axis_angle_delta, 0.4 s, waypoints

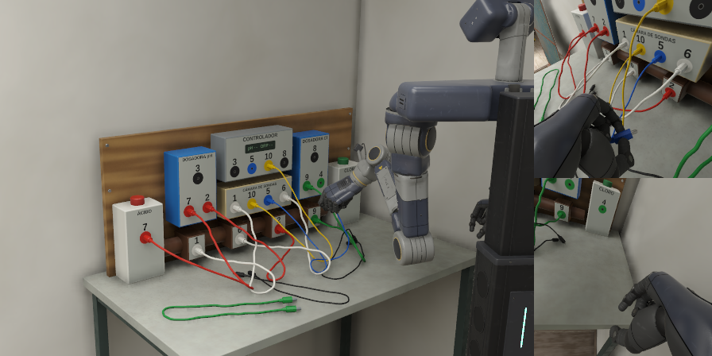R 338 -95 118, 10 32 -94, 97 16 16, 13, tips 14 27 125, 15 67 126, 6 44 75, -10 40 66, -21 39 60. L 420 331 161, 43 3 -90, 17 -98 5, 0, tips 18 -36 105, 19 -57 107, 6 -45 63, -10 -43 56, -22 -42 51. Base. Camera -1441 694 769, 96 -8 -26, -8 -100 1

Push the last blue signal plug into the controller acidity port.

right position: 0.0 0.0 0.0; gripper: 1.4; thumb: -0.1 -0.1 -0.1; index: 0.1 0.0 0.0; middle: 0.0 0.0 0.0; ring: 0.0 -0.1 0.0; little: 0.0 0.0 0.0
left position: 0.3 9.5 5.8; rotation: 0.10 0.15 0.98 12.2; gripper: 0.0; thumb: 0.4 -2.7 -2.1; index: 0.6 2.5 -2.1; middle: 0.0 0.0 0.0; ring: 0.1 0.0 0.0; little: 0.1 0.1 0.1
base: 0.0 0.0 0.0
